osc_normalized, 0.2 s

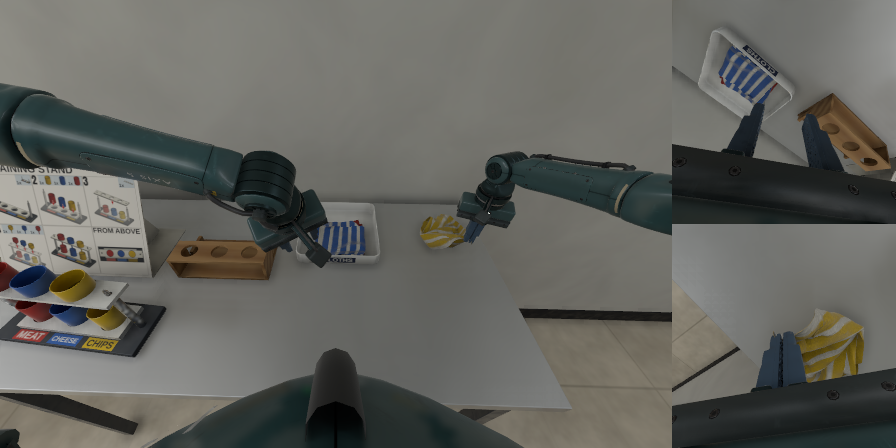R 576 -353 104, 2 0 -100, 38 92 1, 2. L 447 68 231, 44 -6 -90, -38 89 -24, 43. Base. Head 0 43. Camera 112 0 583, 73 0 -68, 0 -100 0

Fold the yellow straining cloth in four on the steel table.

[0.027, 0.022, 0.157, -0.007, -0.027, 0.147, 1.00, -0.014, -0.048, 0.017, -0.146, 0.002, 0.172, 0.17, 0.000, 0.000, 0.000, 0.000, 0.000]
